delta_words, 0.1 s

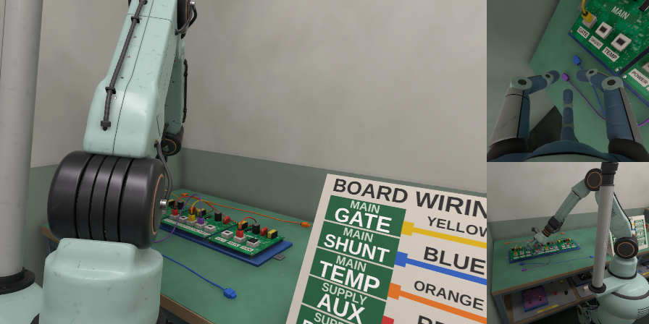R -320 287 987, -52 73 45, 62 68 -38, 32, tips 0 -24 147, 21 12 147, -21 12 147. Base. Camera 401, 0 19 98, 100 -1 0

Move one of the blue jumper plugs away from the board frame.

R left 8 down 13 away 5 tipaway 1 cw 8 tipleft 5i500500500
